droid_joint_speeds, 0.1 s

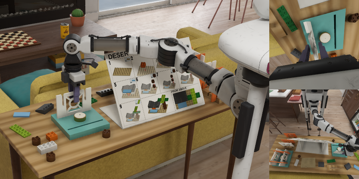R joints -4 102 -100 53 105 -90 149, 818 339 100, 0 -1 -100, -100 5 0, 30. Torso joints 544. Camera -570 1080 933, 72 -53 -45, -58 -81 4

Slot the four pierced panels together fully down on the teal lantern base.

[-0.07, 0.13, 0.12, -0.19, 0.02, -0.24, -0.17, 0.72, 0.000]
